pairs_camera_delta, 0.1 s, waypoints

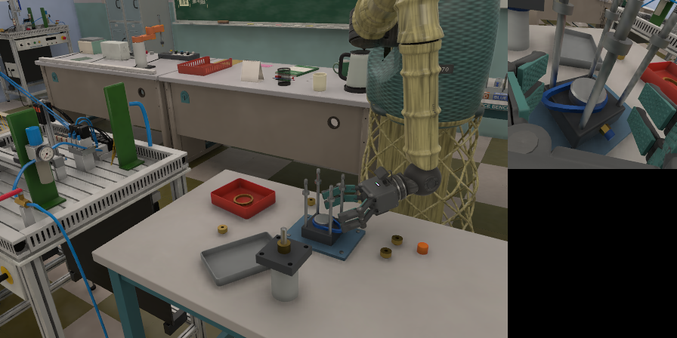R 194 101 1024, -94 34 -5, -20 -41 89, 97. Base. Camera 607, -5 -90 -43

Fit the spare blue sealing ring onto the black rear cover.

position x=-4 y=+0 z=+0 rotation rx=-0.3 ry=+0.4 rz=-0.6 grip=+7 | base forward=+0 left=+0 turn_left=+0.0
